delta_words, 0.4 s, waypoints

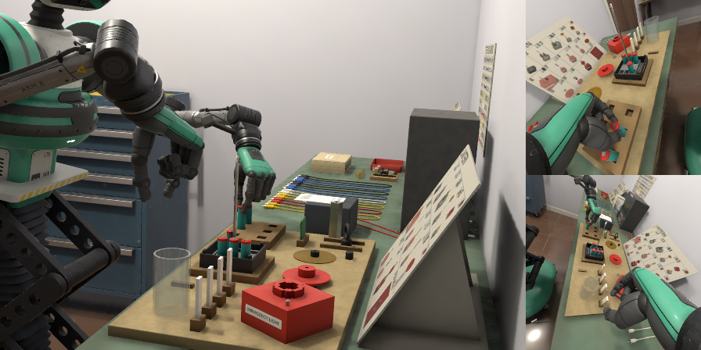R -137 203 909, -13 98 11, 67 0 74, 13, tips 15 27 124, 15 67 126, 7 43 74, -10 40 66, -22 39 59. L -30 353 1439, -17 98 -11, -50 1 86, 4, tips 15 -33 124, 16 -60 125, 6 -44 70, -10 -40 61, -21 -39 56. Base. Camera 438, 1 19 98, 100 -4 0

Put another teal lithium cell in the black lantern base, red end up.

R right 0 open 1t500500500i500500500m500500500r500500499l500500500 L up 50 near 10 close 4t501489497i501510497m500500496r500500497l500499498 B500500500
